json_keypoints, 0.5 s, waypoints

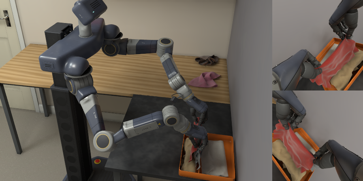R 644 -204 158, 12 5 -99, 91 39 13, 2, tips 15 35 126, 22 51 126, 4 53 126, -13 47 122, -28 49 110. L 630 -41 158, 13 -3 -99, -96 24 -13, 0, tips 15 -36 125, 21 -51 126, 4 -52 125, -12 -47 121, -27 -49 109. Base. Camera 689 -1295 1129, -25 81 -54, 96 29 -1
{"right": {"points": [629.2, -210.0, 276.5, 633.9, -208.7, 156.1, 653.7, -200.2, 158.9], "thumb": [15.1, 35.3, 125.8], "index": [22.1, 51.0, 125.9], "middle": [4.0, 52.9, 126.3], "ring": [-13.0, 47.4, 122.1], "little": [-27.9, 48.9, 109.6]}, "left": {"points": [614.1, -37.6, 276.5, 620.2, -38.3, 156.2, 639.5, -43.0, 158.9], "thumb": [15.2, -36.1, 124.9], "index": [21.5, -50.6, 125.7], "middle": [4.1, -51.6, 125.4], "ring": [-12.4, -46.6, 121.4], "little": [-27.4, -49.0, 109.2]}, "base": [0.0, 0.0, 0.000]}

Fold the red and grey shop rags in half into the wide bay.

{"right": {"points": [635.8, -211.5, 263.4, 640.6, -209.9, 143.1, 658.9, -202.0, 145.6], "thumb": [15.8, 50.7, 121.0], "index": [19.9, 42.7, 123.1], "middle": [4.4, 47.2, 123.6], "ring": [-13.0, 47.3, 122.0], "little": [-27.8, 48.9, 109.6]}, "left": {"points": [621.4, -34.7, 263.7, 626.5, -35.3, 143.4, 645.7, -40.0, 145.9], "thumb": [15.9, -49.6, 120.5], "index": [20.3, -42.0, 122.6], "middle": [4.3, -49.0, 124.0], "ring": [-12.4, -46.5, 121.3], "little": [-27.9, -49.5, 109.1]}, "base": [0.3, 0.0, 0.000]}
